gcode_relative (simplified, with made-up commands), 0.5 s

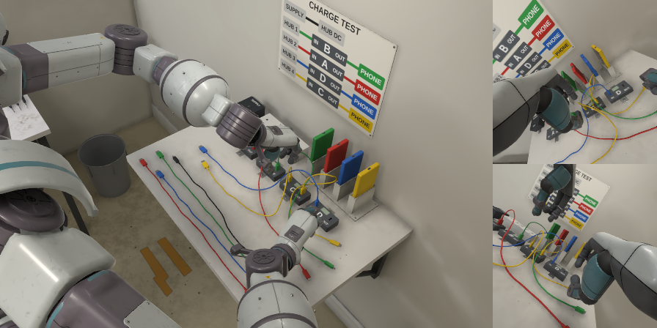R 608 -248 899, 55 15 -82, 79 20 57, 10, tips 24 37 133, 26 80 136, 9 54 93. L 651 -69 980, 7 11 -99, -100 0 -7, 39, tips 21 -32 153, 30 -99 155, 6 -85 139. Base. Camera 73 -696 1882, 41 55 -73, 80 -60 0

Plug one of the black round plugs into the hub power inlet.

T1 G91 G1 X0.0 Y0.0 Z0.0 A0.0 B0.0 C0.0 S10.2
T2 G91 G1 X-14.3 Y6.5 Z-1.3 A-4.8 B3.4 C-0.8 S40.7
T2 M100 (middle) 0.0 -1.3 2.7
